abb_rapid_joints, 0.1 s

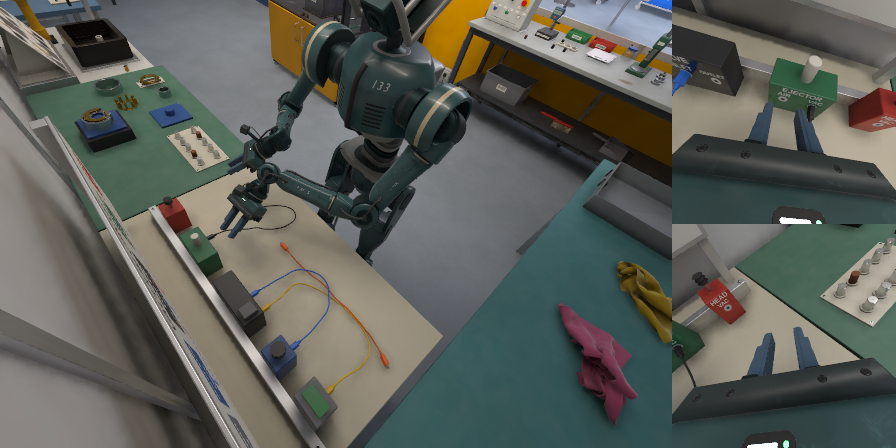R joints 0 35 -36 128 -26 -93 -105, 410 -277 115, 67 -47 -57, -57 -82 -1, 28. L joints 33 -6 -55 81 -21 -78 -120, 553 -50 110, 78 7 -62, 7 -100 -2, 31. Torso joints 481. Base. Camera 727 505 855, -47 -40 -79, -74 67 10
T_ROB_R: MoveAbsJ [0.5,34.6,-35.5,128.1,-25.8,-93.1,-105.3], vmax, fine, tool0;
T_ROB_R: g_MoveTo 27.5;
T_ROB_L: MoveAbsJ [33.0,-5.6,-55.2,80.7,-20.9,-78.4,-119.7], vmax, fine, tool0;
T_ROB_L: g_MoveTo 30.5;
Set_torso [481.2];
Set_base [0.0,0.0,0.0];

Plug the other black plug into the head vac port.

T_ROB_R: MoveAbsJ [0.1,29.4,-42.8,127.3,-32.5,-94.8,-104.8], vmax, fine, tool0;
T_ROB_R: g_MoveTo 26.0;
T_ROB_L: MoveAbsJ [28.6,0.9,-52.9,90.9,-22.7,-82.4,-119.7], vmax, fine, tool0;
Set_base [0.0,0.1,0.0];
